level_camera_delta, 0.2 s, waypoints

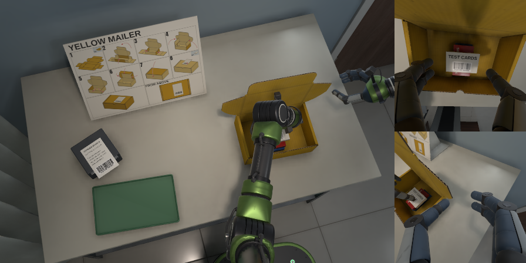R 471 1161 567, -64 64 42, 56 1 83, 40, tips 0 -29 145, 12 28 147, -12 28 146. L 273 1232 449, -2 99 12, 98 0 20, 99, tips 0 59 146, 12 -58 147, -12 -57 147. Base. Camera 2144, 1 94 33, 100 -1 0

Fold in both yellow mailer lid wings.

R500500500500500500499t500500500i500500500m500500500 L499497500500500500501t500500500i500499500m500500500 B500500500
